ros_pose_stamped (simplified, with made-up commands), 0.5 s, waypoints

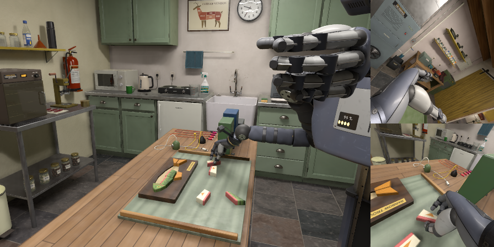R 84 -628 861, 39 -14 -91, -28 -96 3, 19, tips 15 23 124, 15 70 125, 6 44 73, -10 40 66, -21 39 59. L 572 78 1370, 77 -63 -1, -63 -77 12, 96, tips 15 12 123, 21 -106 124, 4 -106 125, -13 -107 122, -28 -104 102. Base. Camera 826 288 1358, -51 -82 -26, -85 53 1
right_pose: {position: {x: 0.0837, y: -0.6284, z: 0.8612}, orientation: {x: 0.968, y: -0.135, z: 0.206, w: 0.042}}
right_gripper: {position: 0.0193}
right_thumb: {thumb_x: 0.0152, thumb_y: 0.0227, thumb_z: 0.1244}
right_index: {index_x: 0.0149, index_y: 0.0704, index_z: 0.1253}
right_middle: {middle_x: 0.0064, middle_y: 0.0435, middle_z: 0.0731}
right_ring: {ring_x: -0.0101, ring_y: 0.0404, ring_z: 0.0656}
right_little: {little_x: -0.0214, little_y: 0.0394, little_z: 0.0592}
left_pose: {position: {x: 0.5721, y: 0.0784, z: 1.3704}, orientation: {x: 0.683, y: -0.201, z: 0.647, w: 0.275}}
left_gripper: {position: 0.0960}
left_thumb: {thumb_x: 0.0150, thumb_y: 0.0120, thumb_z: 0.1231}
left_index: {index_x: 0.0211, index_y: -0.1056, index_z: 0.1242}
left_middle: {middle_x: 0.0040, middle_y: -0.1062, middle_z: 0.1253}
left_ring: {ring_x: -0.0126, ring_y: -0.1069, ring_z: 0.1215}
left_little: {little_x: -0.0282, little_y: -0.1044, little_z: 0.1022}
base: {forward: 0.0000, left: 0.0000, turn_left: 0.000}

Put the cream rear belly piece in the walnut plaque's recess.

right_pose: {position: {x: 0.0837, y: -0.6280, z: 0.8522}, orientation: {x: 0.968, y: -0.135, z: 0.206, w: 0.043}}
right_gripper: {position: 0.0221}
right_thumb: {thumb_x: 0.0152, thumb_y: 0.0204, thumb_z: 0.1247}
right_index: {index_x: 0.0147, index_y: 0.0728, index_z: 0.1253}
right_middle: {middle_x: 0.0063, middle_y: 0.0437, middle_z: 0.0743}
right_ring: {ring_x: -0.0101, ring_y: 0.0405, ring_z: 0.0666}
right_little: {little_x: -0.0209, little_y: 0.0395, little_z: 0.0593}
left_pose: {position: {x: 0.5721, y: 0.0785, z: 1.3704}, orientation: {x: 0.683, y: -0.201, z: 0.647, w: 0.275}}
